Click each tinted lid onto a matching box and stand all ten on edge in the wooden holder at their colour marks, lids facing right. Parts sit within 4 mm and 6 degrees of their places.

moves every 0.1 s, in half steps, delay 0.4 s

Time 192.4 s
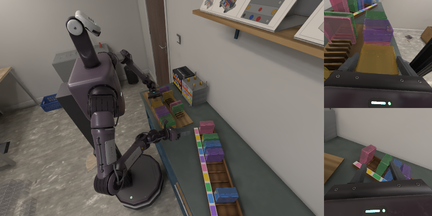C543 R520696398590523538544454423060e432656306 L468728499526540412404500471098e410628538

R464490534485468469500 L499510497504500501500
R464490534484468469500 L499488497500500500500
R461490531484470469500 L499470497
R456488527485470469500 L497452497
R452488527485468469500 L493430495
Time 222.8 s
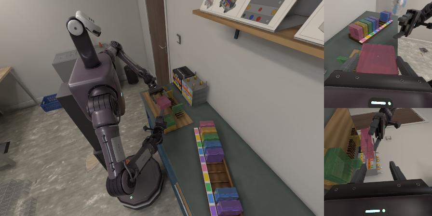C543 R485689437517498598501400498060e449652305 L484689469550541424417500445098e393610542

hold
R497498497
hold
hold
R501500496 L499500497
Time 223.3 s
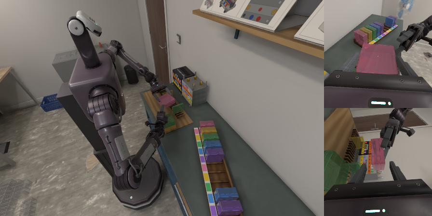C543 R485689443517500599500400500060e451655309 L489685466553541426419500442098e395609542

R502502494
hold
L497498497
L497498497
hold
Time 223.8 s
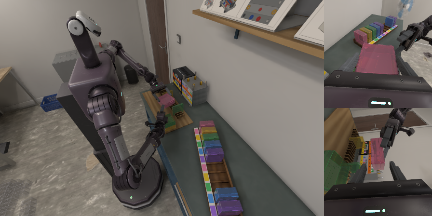C543 R486689443517500599500400500060e451655309 L489685466553541426419500442098e396609542

hold
R501500520
R505500540
R506498549501500503500
R505498546501500503478
R501500526
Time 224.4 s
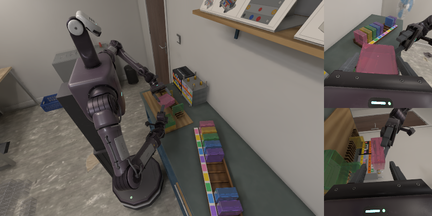C543 R486690445517500599500400500060e451656310 L489685465553541426419500442098e396609542

hold
hold
hold
R499498497
hold
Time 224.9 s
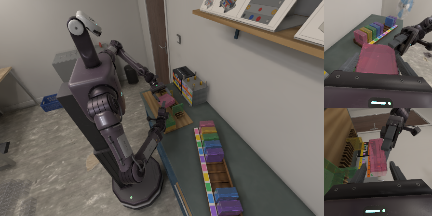C543 R488690454517500599501400499060e453661318 L489685466553541426419500442098e395609542

hold
hold
hold
L499496497499500497512
R499500497500500500506
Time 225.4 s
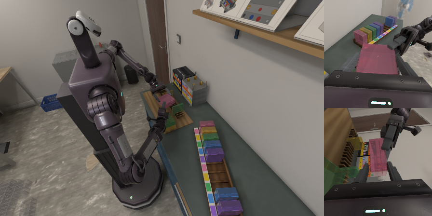C543 R488690454517499599501400499042e453661317 L489685466553541426419500442098e396609542

L499498497
hold
hold
hold
R499496496 L497496497
R509492482 L497488497
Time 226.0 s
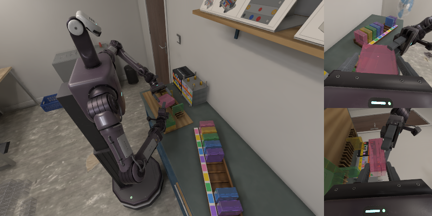C543 R488690454517500599501400499041e453661317 L489685465553541426419500442110e396610542

R524488464500502500500 L499478497502500501500
R540482440505510510500 L503470499505500504500
R551476423512520519500 L509470499513500507500
R554478413515528529500 L522484499521502512500
R558480410519536536500 L531504503530504517500
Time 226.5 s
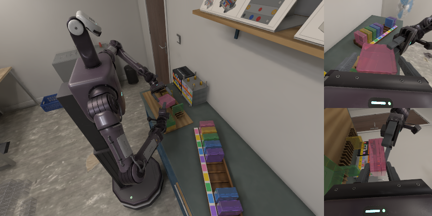C543 R490689450517500599502400500041e453659315 L489682465553541426419500442110e394609542

R557484412520540539500e460480469 L534520506533506520500
R551488416520542539500 L530526506535506521500
R548490419522542540500 L525526507538504520500
R543494420521544542500 L521524507539504520500
R541494421521544542500 L519524507539504522500e598474476
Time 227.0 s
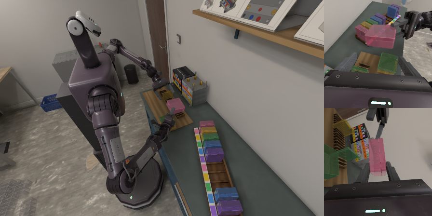C543 R507683425548496588530407479041e444652304 L496682467543565437416502445110e402607542

R540496423521544542500 L519522507537504522500e601470466
R540498425521542542500 L518522509538504520500
R538498424521542542500 L518524509539506520500
R536498424521542542500 L516524510539506522500
R533498425521542542500 L516520510537504522500
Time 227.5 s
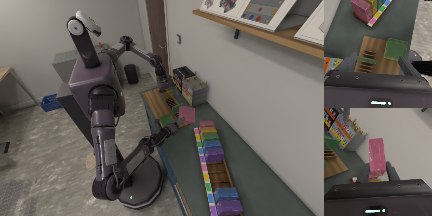C543 R519682404579506561548431446041e434648299 L503689469525590464414504450110e426601537

R533498425521544542500 L516522510538504520500
R534498423521542542500 L515524512538504520500
R533500420519542541500 L513524511538504520500
R532500422520540539500e525458477 L514526509538504520500e572502394
R529500430518534534500e519464481 L513524507530504517500e558502397
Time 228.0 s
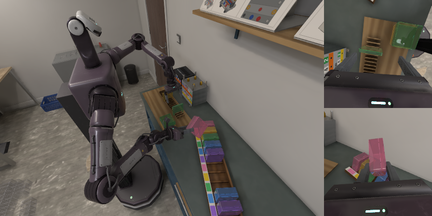C543 R530681382590532530540464416041e430645297 L508696472505600498410503456110e452596520

R527502437515530529500e510480491 L508520507525504513500e542504411
R525504441513528528500e504512508 L506522508521504512500e533514418
R534512440513528528500e507552528 L503526510519502511500
R540524440513528528500e521572542 L502530507516502508500
R535532462510520520500e531554539 L501530503509502503500
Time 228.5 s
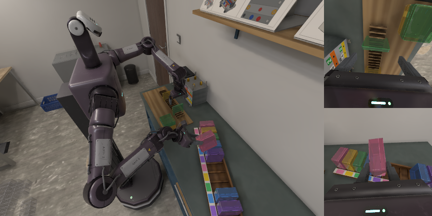C543 R539682363581557508517490402041e434636291 L512702474489595528409501460110e469596495

R524534487505510510500 L499524502
R508522501 L495514502500500500500
R499504504 L493502502500500500500
hold
R496498501
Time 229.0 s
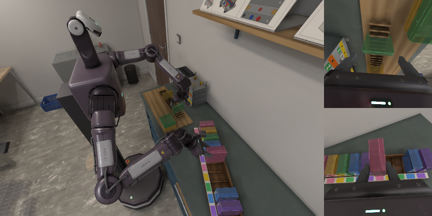C543 R548689352571571500500500400041e438648299 L513709475484591537408500461110e473603482

hold
hold
L497500503
R495496502500500500500
hold
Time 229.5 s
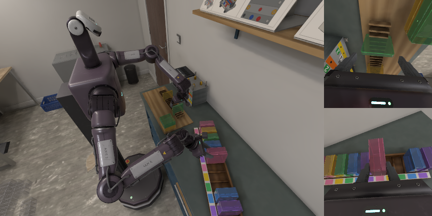C543 R548690352571570500500500400041e438648299 L513710475484591537408500461110e473604482

L497498503
hold
hold
L497514501502500501500
L496532501
L495550502502500501500
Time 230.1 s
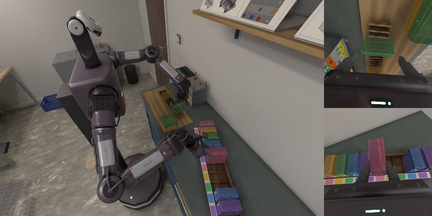C543 R548690352571571500500500400041e438648299 L513710475484591537408500461110e473604482

R497498501500500500500 L496558505
L497552501
L497536501501502498479
L497518501
L497504503500500500500
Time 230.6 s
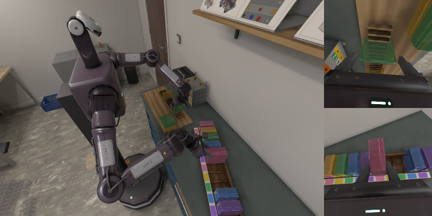C543 R548690352571571500500500400041e438648300 L513720475483591538408500461110e473612478

hold
hold
hold
hold
hold
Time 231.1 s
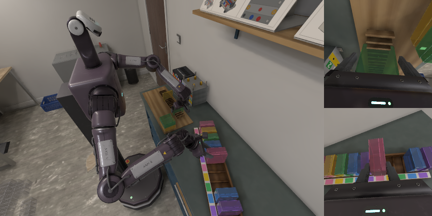C543 R548690352571571500500500400041e438648300 L513725476484591539408500461103e473616475

R497498501 L496496501
R502508501 L496478501
R508522503 L497454501
R510538501 L497424501
R508552501 L496402501498500499500e500430530
R504558501 L495400496486500491500e487414561
R499558502e508508507 L494410487471500481500
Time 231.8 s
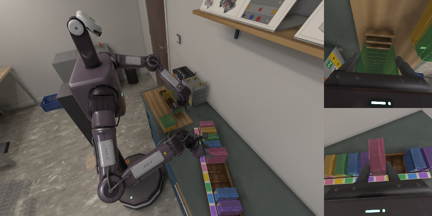C543 R549692352571571500500500400041e439648300 L513722475484591539408500461098e473612477

R499548502 L487432478457502472500
R503536503 L481456470448504467500
R505526504 L474474461444504465500
R508514501 L471482456443504465500
R504516499 L468490453443506465500
